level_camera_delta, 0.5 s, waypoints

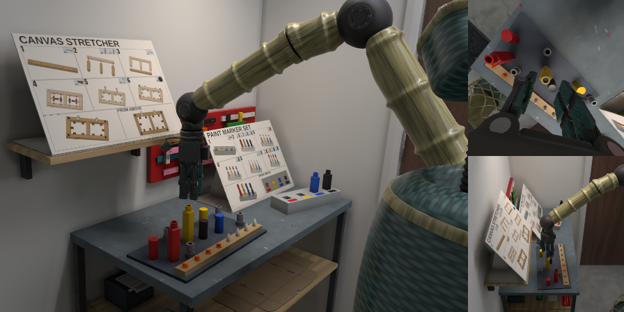R -100 402 1145, 1 100 0, 13 0 99, 44. Base. Camera 1368, 1 25 97, 100 -5 0

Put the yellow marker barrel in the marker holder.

R497515497500499501500 B500500500
